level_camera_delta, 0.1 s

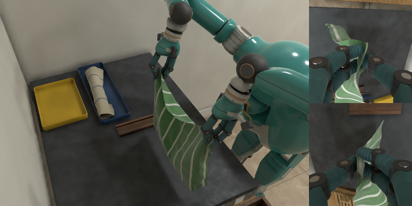R 13 618 826, -31 94 -14, 86 34 39, 0, tips 0 -7 146, 12 4 147, -12 4 148. L 157 611 517, -32 94 -14, -85 -35 -39, 0, tips 0 6 146, 12 -4 147, -12 -4 148. Base. Camera 932, 0 67 74, 100 0 0

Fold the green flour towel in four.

Rt500510495i500493497m500490495 L500500500t500490495i500508496m500510495 B500500500
